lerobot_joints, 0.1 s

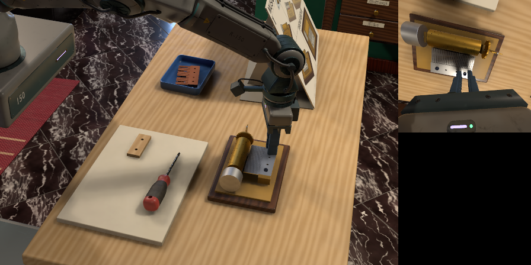R joints 17 71 42 67 -47 59 -169, 707 42 60, 0 0 -100, -31 95 0, 13. Torso joints 596. Base. Camera 824 -1094 898, -20 79 -58, 96 27 4
{"j1.pos": 16.9, "j2.pos": 70.9, "j3.pos": 41.5, "j4.pos": 66.6, "j5.pos": -47.2, "j6.pos": 58.9, "j7.pos": -169.4, "grip.pos": 12, "t1.pos": 596.0, "forward.pos": 0.0, "left.pos": 0.0, "turn_left.pos": 0.0}

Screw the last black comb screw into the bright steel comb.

{"j1.pos": 16.9, "j2.pos": 71.1, "j3.pos": 41.8, "j4.pos": 66.5, "j5.pos": -47.6, "j6.pos": 59.2, "j7.pos": -171.8, "grip.pos": 12, "t1.pos": 596.0, "forward.pos": 0.0, "left.pos": 0.0, "turn_left.pos": 0.0}
